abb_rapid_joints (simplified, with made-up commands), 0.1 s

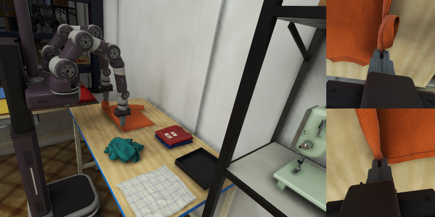R joints -8 36 62 71 1 11 -83, 392 -141 52, 0 0 -100, 100 -1 0, 4. L joints -5 35 38 98 1 9 -87, 388 163 117, 0 0 -100, -100 1 0, 5. Torso joints 837. Base. Camera -83 -1191 711, 56 72 -41, 82 -57 11
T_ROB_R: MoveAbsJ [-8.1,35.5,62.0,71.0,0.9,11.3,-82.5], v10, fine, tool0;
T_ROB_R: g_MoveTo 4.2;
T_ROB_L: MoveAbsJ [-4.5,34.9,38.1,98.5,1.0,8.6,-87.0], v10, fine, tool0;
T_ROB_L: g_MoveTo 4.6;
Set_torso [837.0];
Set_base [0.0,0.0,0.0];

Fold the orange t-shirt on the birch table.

T_ROB_R: MoveAbsJ [-7.8,36.3,61.0,70.0,0.8,12.6,-82.7], v50, fine, tool0;
T_ROB_R: g_MoveTo 0.0;
T_ROB_L: MoveAbsJ [-4.1,37.3,36.0,94.8,0.6,12.0,-87.1], v150, fine, tool0;
T_ROB_L: g_MoveTo 6.1;
Set_base [0.1,0.0,0.0];
